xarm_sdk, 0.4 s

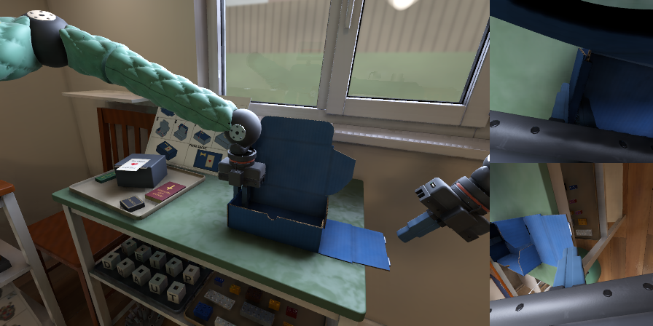R 819 -486 808, -9 57 -81, 12 -81 -58, 0. L 764 -119 784, 2 0 -100, 14 -99 0, 9. Base. Camera 306 -401 1121, 80 48 -37, 52 -85 2
right.set_servo_cartesian([819.3, -486.3, 807.6, -144.6, 0.1, 8.5])
right.set_gripper_position(0)
left.set_servo_cartesian([763.7, -119.0, 783.8, -180.0, -1.0, 8.3])
left.set_gripper_position(68)
base.move(0.0, 0.0, 0.0)

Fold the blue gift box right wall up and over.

right.set_servo_cartesian([818.8, -486.0, 800.0, -144.6, 0.1, 8.5])
left.set_servo_cartesian([763.4, -115.9, 783.1, -186.9, -0.6, 8.3])
left.set_gripper_position(32)
